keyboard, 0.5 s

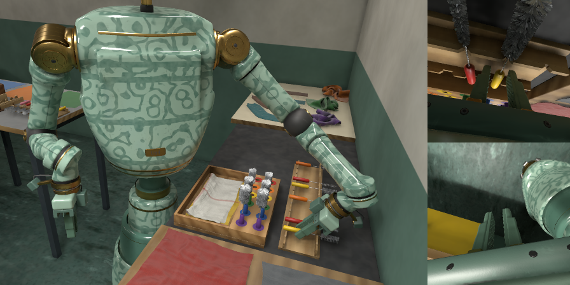R -352 600 671, 2 99 -13, -18 13 97, 15. L 281 617 724, -56 81 19, -31 0 -95, 26. Base. Camera 646, 2 43 90, 100 -5 0

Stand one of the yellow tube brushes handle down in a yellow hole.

L> d1 x3
